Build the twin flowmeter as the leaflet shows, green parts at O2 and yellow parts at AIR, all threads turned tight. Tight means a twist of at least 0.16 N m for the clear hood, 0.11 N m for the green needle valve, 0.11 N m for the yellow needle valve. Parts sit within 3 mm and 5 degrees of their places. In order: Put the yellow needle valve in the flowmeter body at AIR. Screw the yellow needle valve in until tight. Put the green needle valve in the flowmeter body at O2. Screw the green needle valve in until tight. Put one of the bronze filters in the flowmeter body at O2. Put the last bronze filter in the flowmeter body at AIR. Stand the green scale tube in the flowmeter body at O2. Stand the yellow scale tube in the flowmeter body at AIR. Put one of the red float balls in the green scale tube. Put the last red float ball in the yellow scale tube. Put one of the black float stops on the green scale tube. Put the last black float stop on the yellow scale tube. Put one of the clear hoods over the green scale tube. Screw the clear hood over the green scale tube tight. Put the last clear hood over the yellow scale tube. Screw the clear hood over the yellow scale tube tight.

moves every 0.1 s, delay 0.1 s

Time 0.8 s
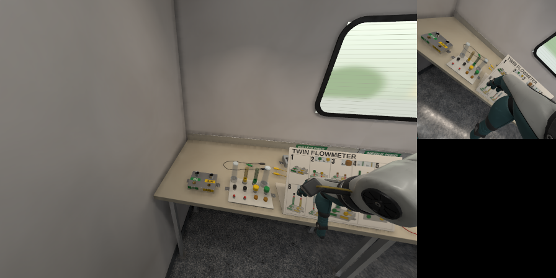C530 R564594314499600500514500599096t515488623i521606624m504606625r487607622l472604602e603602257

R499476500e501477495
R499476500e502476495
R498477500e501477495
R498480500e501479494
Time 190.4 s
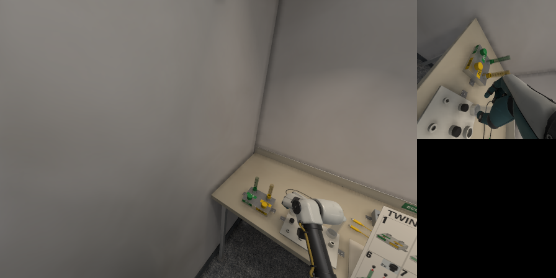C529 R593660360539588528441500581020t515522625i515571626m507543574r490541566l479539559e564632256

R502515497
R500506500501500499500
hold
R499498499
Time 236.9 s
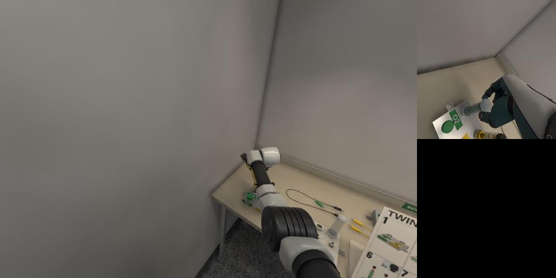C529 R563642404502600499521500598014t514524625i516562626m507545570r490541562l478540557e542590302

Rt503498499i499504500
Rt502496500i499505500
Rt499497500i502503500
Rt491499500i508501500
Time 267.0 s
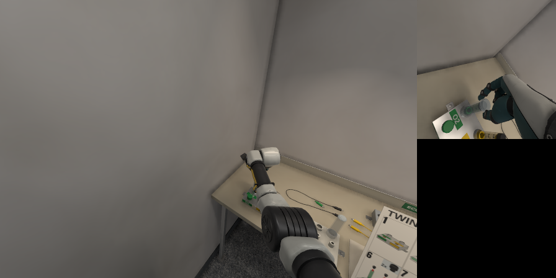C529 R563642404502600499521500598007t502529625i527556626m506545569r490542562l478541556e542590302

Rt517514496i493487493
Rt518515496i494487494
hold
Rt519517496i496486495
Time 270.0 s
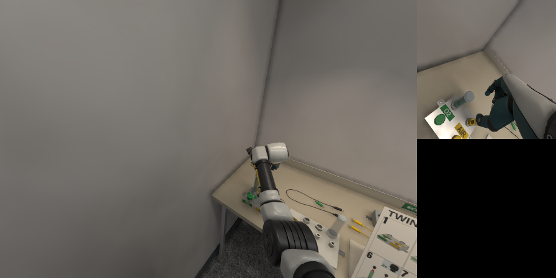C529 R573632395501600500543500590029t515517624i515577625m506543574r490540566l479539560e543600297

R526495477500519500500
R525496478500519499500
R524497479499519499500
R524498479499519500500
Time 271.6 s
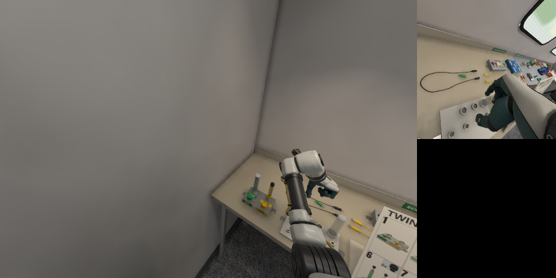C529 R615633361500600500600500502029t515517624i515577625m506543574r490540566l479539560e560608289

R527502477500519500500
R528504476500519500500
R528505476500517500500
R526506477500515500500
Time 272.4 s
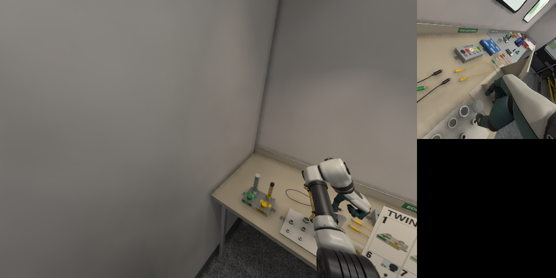C529 R633639346500600500593500463029t515517624i515577625m506543574r490540566l479539560e571607285

R499498499
hold
hold
R499501499501500500500
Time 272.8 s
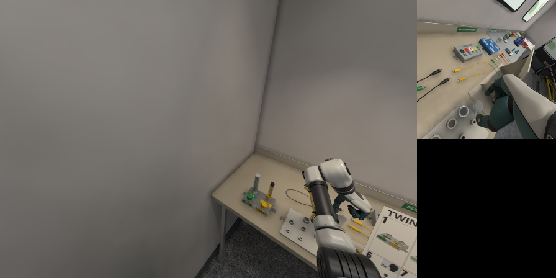C529 R633639346500600499593500463029t515517624i515577625m506543574r490540566l479539560e571607286

R498507500
R498513500
R498516500
R499514499
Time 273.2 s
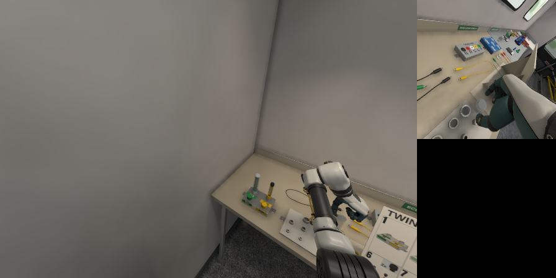C529 R633644346500600500593500463029t515517624i515577625m506543574r490540566l479539560e571608285

R499511499
R498506499
hold
hold
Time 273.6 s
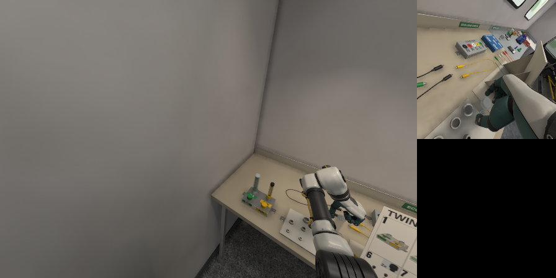C529 R633648346500600500593500463029t515517624i515577625m506543574r490540566l479539560e570608285

Rt500501500i500499500
Rt500505500i500495500
hold
R499498499t500504500i500495500
Rt500504500i500495500
hold
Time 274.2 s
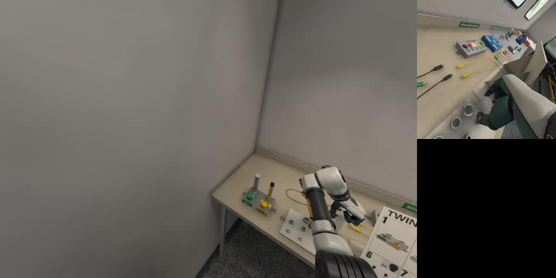C529 R633648346500600500593500463021t515521624i516572625m506543574r490540566l479539560e570608285

Rt500503500i500495500
Rt499504500i499495500
Ri500495500
Rt500504500i500497500
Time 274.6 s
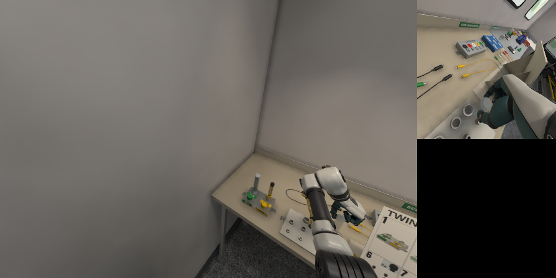C529 R633648346500600500593500463015t515525624i515567626m506543574r490540566l479539560e570608285

Rt501504499i501495498
Rt501510497i501489496m500500497r500500497l500501498
Rt502516495i503483494l501500497
Ri502484495m500500497l501501497
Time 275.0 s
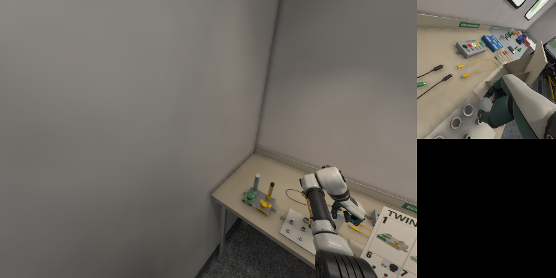C529 R633648346500600500593500463013t515526624i515564625m506543573r490541564l478539558e570608285

Rm500500497r500500497l501501497
Rm500500497
Rm500500497r500500497l500500498
Rm500500497r500500497l500500498
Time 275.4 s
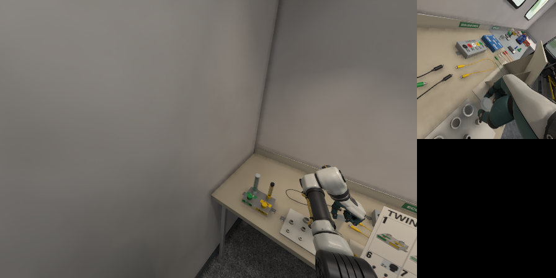C529 R633648346500600500593500463013t515527624i515564625m507544569r491541561l479540555e570608285

hold
R499495499m500500497r499501497l500501498
R498489499
R496479501501497500500
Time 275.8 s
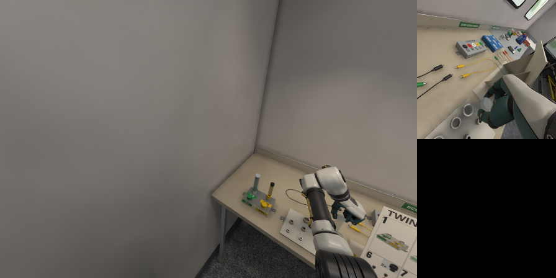C529 R633647346500600500593500463013t515527624i515564625m507544565r490541558l479541553e570608285

R492469504500493500500m500501498r500501499l500501499
R485462510500490500500
R477457516500486500500
R470457521500483500500m500501499r500501499l500500499
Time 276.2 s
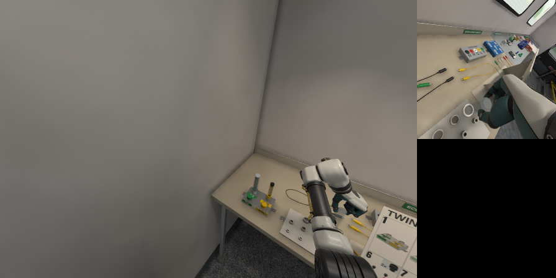C529 R629634350500600500597501474013t515527624i515565625m507544563r490542557l478542551e568607287

R467461523500482500500
R465466525500481500500
R465470526500481500500
R464473526500481500500
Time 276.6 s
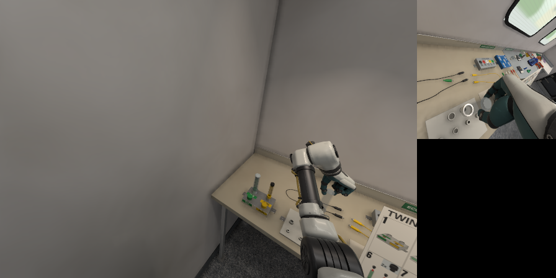C529 R615619360499600500600501501013t515527624i515565625m507545563r490543556l478542551e560603293

R463477526500481500500
R461479528501481500500
R460482529501481500500
R458485530500481500500
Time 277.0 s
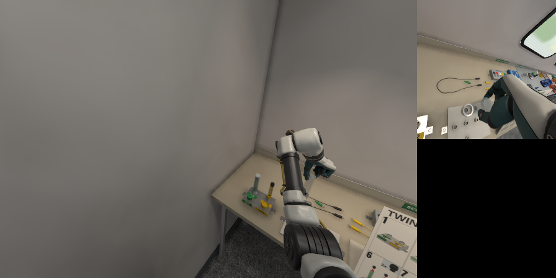C529 R600610372500600500596500528013t515527624i515565625m507545563r490543556l478542551e551597298

R457489531500482500500
R459494529501485500500
R464499526501488500500
R473503519501492500500
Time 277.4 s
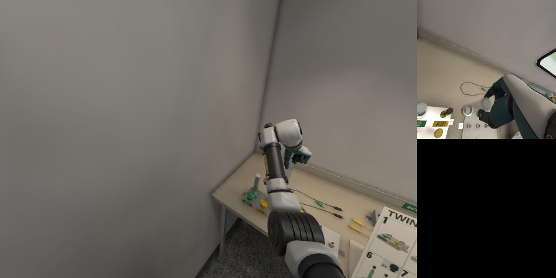C529 R584607385500600500586500550013t515527624i515565625m507545563r490543556l478542551e543590302

R484505510501495500500
R493504503
R497501500
R498499499500500500500
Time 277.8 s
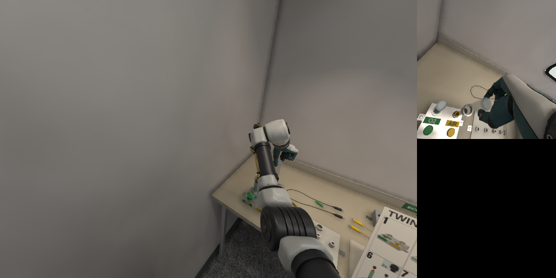C529 R578610390500600500583500556013t515527624i515565625m507545563r490543556l478542551e541589302

hold
hold
R499498499
R500500500499500501500
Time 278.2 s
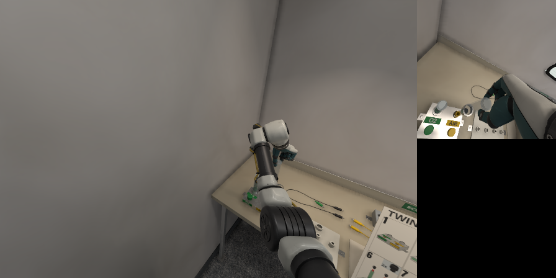C529 R578610390500600500583500556013t515527624i515565625m507545563r490543556l478542551e541589302

R501502500
R500503500
R499506499
R498510498
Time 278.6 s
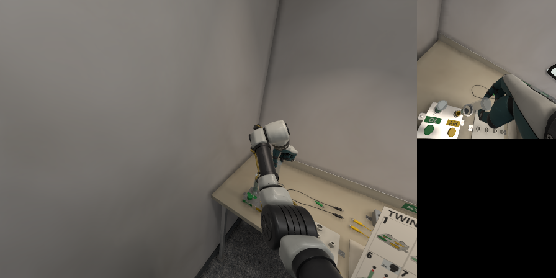C529 R578612390499600499583502556013t515527624i515565625m507545563r490543556l478542551e541589302

R498518498
R498525499t500516496
R499530499
R499532499
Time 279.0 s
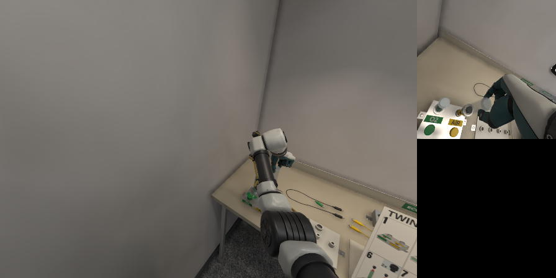C529 R578623390499600499583502556013t514527624i515564625m507545563r490543556l478542551e541594300

R499530499
R499525499
R499518499
R499512498
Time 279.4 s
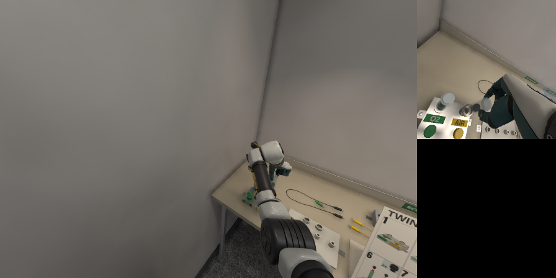C529 R578634390499600499583502556013t514527624i515565625m507545563r490543556l478542551e541597298

R499507499
R499503499
R498501499
R498502499t503516496
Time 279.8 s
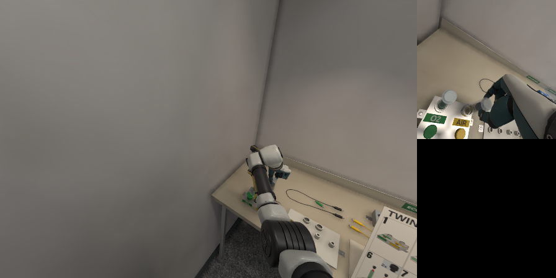C529 R578637390499600499583501556013t514527624i515565625m507545563r490543556l478542551e541598298

R499502499
R499502499
R499503499
R499504498
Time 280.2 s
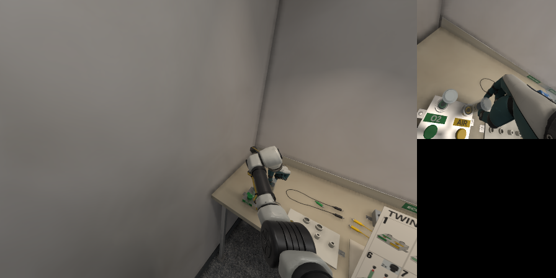C529 R578639390499600499583501556013t515527624i515565625m507545563r490543556l478542551e541598298

R499504498
R499503499
R499502499
hold
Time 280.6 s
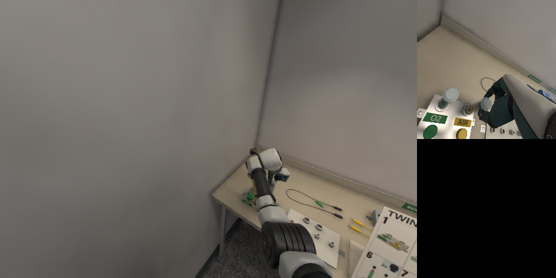C529 R578641390499600499583501556013t515527624i515565625m507545563r490543556l478542551e541599298

hold
Rt501514496i502486496m500500501r500500501l500500501
Rt500500499i500500499m500500502
Rt500495500i501505500m500500503r500499502l500499502
Rt496496500i505504500r500499502
Rt489500500i511500500m500500502r500499502l501499502
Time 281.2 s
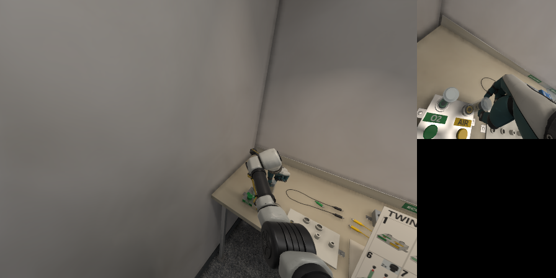C529 R578641390499600499583502556017t515524624i516568625m507545565r490542557l478541552e542599298

Rt484505500i514495500m500500502r500500502
Rt486508500i512493500r500500502
Rt495509500i505491499l500500501
Rt506513500i497487498m500500501r500500501
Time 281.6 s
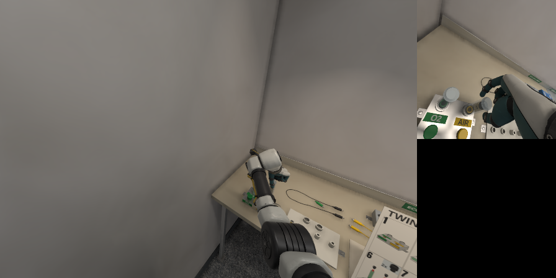C529 R578641390499600499583502556011t498529624i531563625m507545567r490542560l478541554e541599298

Rt512516498i491484495r500500501l500500501
Rt515511499
Rm500500501
R499498499t515511498i494488495
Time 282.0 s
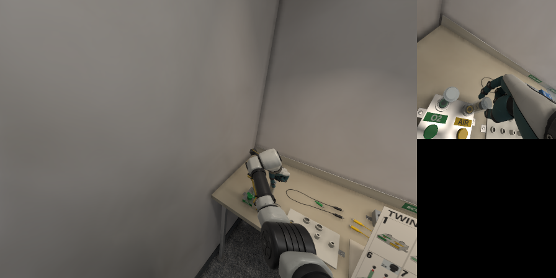C529 R578641390499600499583501556005t501532624i528559625m507545568r490541561l478541555e542599298

Rt515513497i494488495r500500501
Rt515514496i493488494
Rt514515495i493487494l500500501
Rt514516495i494486494
